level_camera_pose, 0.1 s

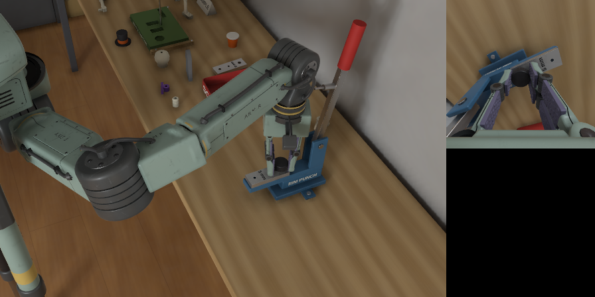R 128 845 796, 0 100 0, -100 0 2, 28. Base. Camera 927, 1 71 70, 100 -1 0
R532711449500600500400500502028 B500500500

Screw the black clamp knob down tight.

R532711449500600500415500552020
